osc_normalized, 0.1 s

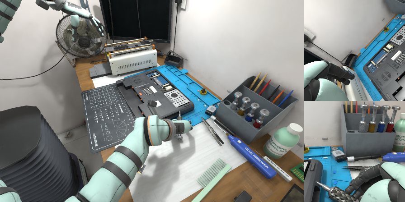R 703 -331 28, 37 55 -75, 83 -56 0, 14, tips 12 27 104, 20 54 105, 5 54 105. L 523 21 273, 0 0 -100, -100 0 0, 81, tips 13 10 103, 18 -89 104, 3 -90 105. Camera 449 -592 477, 35 64 -68, 87 -49 -2

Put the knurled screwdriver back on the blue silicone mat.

[-0.003, -0.006, 0.040, 0.000, 0.000, 0.000, 1.00, 0.000, 0.000, 0.000, 0.000, 0.000, 0.000, 0.000, 0.000, 0.000, 0.000, 0.000, 0.000, 0.000, 0.000, 0.000, -1.00, 0.000, 0.000, 0.000, 0.000, 0.000, 0.000, 0.000, 0.000, 0.000]
